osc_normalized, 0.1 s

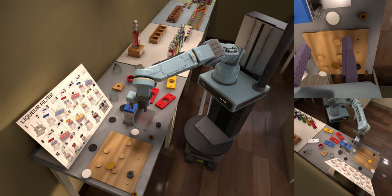R 718 93 1023, -6 -10 -99, -72 69 -2, 51. Base. Camera 1024 636 1689, -37 -62 -69, -87 50 1

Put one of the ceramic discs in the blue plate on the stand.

[0.045, -0.008, -0.132, -0.017, 0.021, 0.032, -0.43, 0.000, 0.000, 0.000]
